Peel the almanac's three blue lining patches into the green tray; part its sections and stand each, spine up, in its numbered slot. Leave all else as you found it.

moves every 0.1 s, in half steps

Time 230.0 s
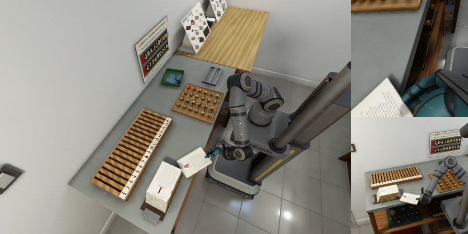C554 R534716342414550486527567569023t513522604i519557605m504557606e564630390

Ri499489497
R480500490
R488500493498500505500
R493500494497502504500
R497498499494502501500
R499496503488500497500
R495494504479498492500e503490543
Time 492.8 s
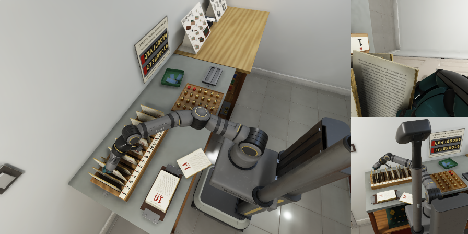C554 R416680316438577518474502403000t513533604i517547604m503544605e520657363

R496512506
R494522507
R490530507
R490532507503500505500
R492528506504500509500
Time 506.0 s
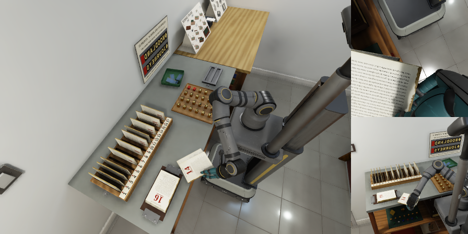C554 R527719318413547514546588493005t513528606i518546606m504546606e546644382

Rt500501499m500495500
Rt500509498i500493499m500499499
R501496502t501514496i499490497m500498498e497506504
R497480504493506499500t501518494i499487495m500498497
R494462505484514499500i499489495
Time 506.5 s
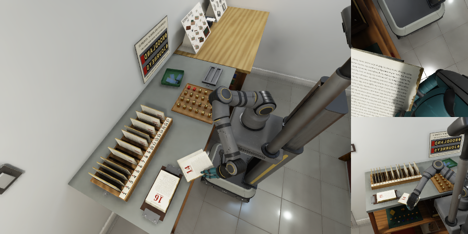C554 R527717318413547514546588491002t513530605i518543605m504545605e545644383

R484438508471524498500i500492497
R475424512462534498500i499492497m500496498
R466420516455540499500t502516494
R458422520453542498500
R457428521451542499500e509490575
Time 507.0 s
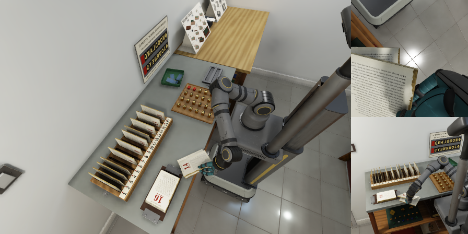C554 R522703321418553521541581457000t513532605i517544606m504545604e547639394

R453430522451542499500t502514495i499490496
R451434523451542499500
R451436523451542499500
R452438525452542501500
R450440526452544501500
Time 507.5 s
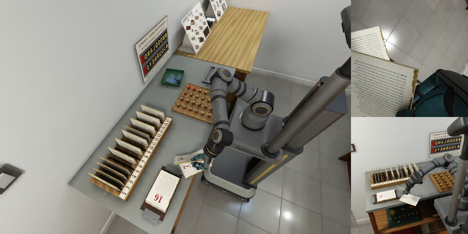C554 R512691325425561525523560423000t513532605i516544606m504545604e549639408

R450442526451544499500
R449444524453542498500
R454450524458536500500
R461458521465530501500
R472468515473524499500e505510524
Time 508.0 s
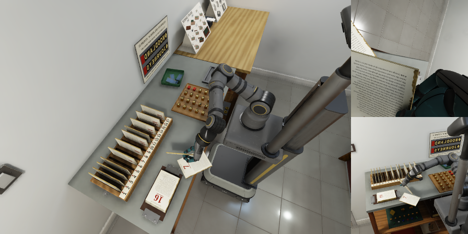C554 R503681329432569524501534406000t513532605i516544606m504545604e552639417

R481478511480516500500
R488486508489510501500
Ri500489495m500498499
R499498503498502501500
hold
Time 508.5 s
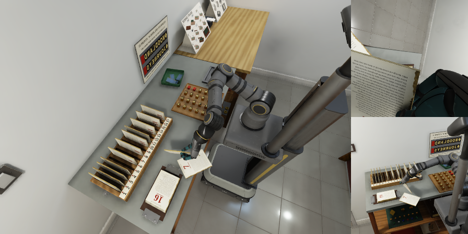C554 R501679330433571524495527404000t513531605i517544605m504545604e553640419

hold
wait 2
Rt500515495i500490496 B500501500
B500507500
B500518500
B500532501
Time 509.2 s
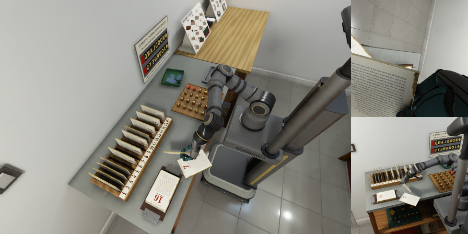C554 R500679328433571523495527404000t512531605i517544605m504545604e551640417

B500545501
B500555501
B500562501
B500566502
B500567502
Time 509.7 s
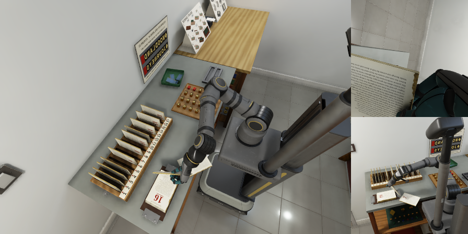C554 R488679302433571523496527404000t512532605i517544605m504545604e539640391

B500565501
B500560501
B500552501
B500541501
B500528500
